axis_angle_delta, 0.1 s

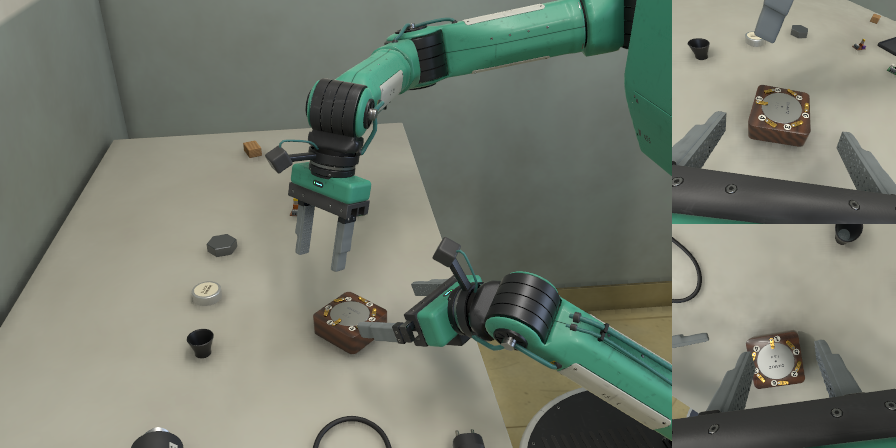R 678 65 149, 20 18 -96, 66 -75 0, 60. L 583 128 87, 60 -68 -42, -75 -66 0, 110. Camera 719 879 672, -7 -86 -50, -99 11 -5

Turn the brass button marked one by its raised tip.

done
